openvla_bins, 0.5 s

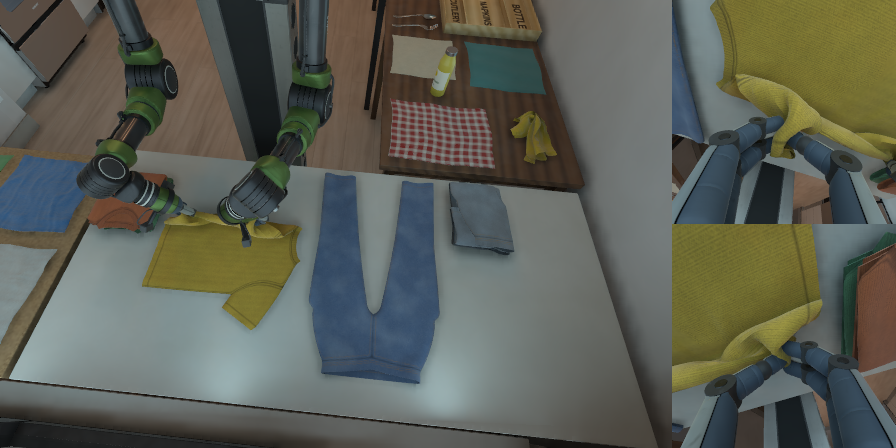R -418 -40 897, -1 15 99, -94 -35 4, 0, tips 0 -6 141, 12 6 144, -12 6 144. L -216 -13 850, 1 15 99, -98 17 -2, 0, tips 0 7 143, 12 -8 145, -12 -7 145. Base. Camera 838, 3 -48 -88

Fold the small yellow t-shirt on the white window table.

126 141 133 142 132 134 0 128 128 128 128 128 128 128 128 128 126 158 140 144 127 122 0 128 128 128 128 128 128 128 128 128 128 128 128
